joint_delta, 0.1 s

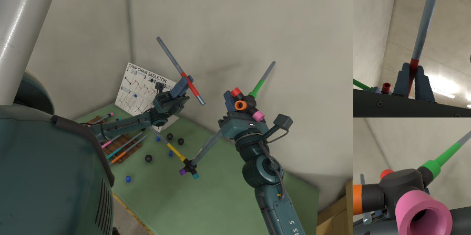R joints 45 37 -51 112 -29 -1 -77, 520 -8 449, 53 79 31, 85 -47 -24, 18. L joints 22 24 -29 101 7 55 -109, 445 102 472, 9 -48 87, -100 0 10, 11. Torso joints 441. Base. Camera 121 -186 677, 57 55 -61, 74 -67 8

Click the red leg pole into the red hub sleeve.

R499499502500500500500482 L562468495470494462508489 B500500500
